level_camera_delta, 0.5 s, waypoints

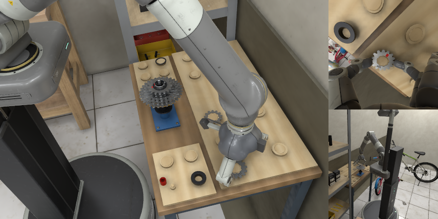R 114 744 465, 0 100 0, 56 0 83, 54, tips 0 -40 163, 30 124 158, 0 37 164, -30 124 157. Base. Camera 1567, -8 73 68, 99 11 0

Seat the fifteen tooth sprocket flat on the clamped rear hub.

R500497500500500500480t500504500i500490509m500494498r500485512 B500500500
